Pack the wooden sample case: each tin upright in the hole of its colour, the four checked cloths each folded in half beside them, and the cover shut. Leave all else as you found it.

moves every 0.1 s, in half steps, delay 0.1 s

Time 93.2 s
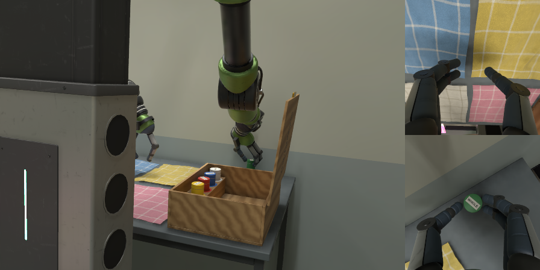C510 R548589598536586537571500430033t500474645i512525647m488525647e519515476 L446585572500600500593500464044t500531646i512470647m488470647e408532487

R507368554t500505500i500495500m500495500
Rt500499500i500499500m500495500
Rt500499500m500495500
Rt500501500i500499500m500499500
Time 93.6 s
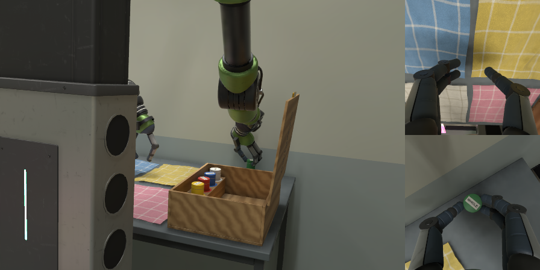C510 R548589598536586537571500430029t500475646i512523647m488520647e519515476 L446585572500600500593500464044t500531646i512470647m488470647e408532487

Rt500508498i500495499m500497499
Rt500512497i500492498m500495498
Rm500494498
Ri500491497m500493497
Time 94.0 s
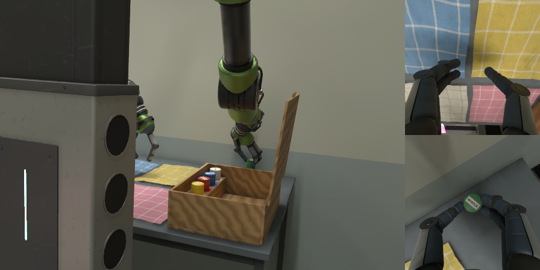C510 R548589598536586537571500430026t500478645i512523647m488519647e519515477 L446585572500600500593500464044t500531646i512470647m488470647e408532487

hold
Rm500493498
hold
hold
